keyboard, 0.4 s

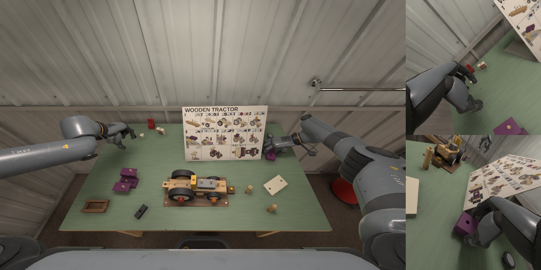R 380 676 435, -17 99 1, -97 -17 20, 43, tips 16 16 124, 26 75 125, 6 76 124, -15 76 121. L -345 515 393, 1 100 0, -18 0 -98, 28, tips 17 -16 123, 26 -77 125, 6 -44 75, -13 -40 66. Base. Head 0 50. Camera 1527, 0 77 64, 100 0 0

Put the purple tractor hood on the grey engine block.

R> d10 r75 s7 q12 j1 x15 thumb 1 -2 0
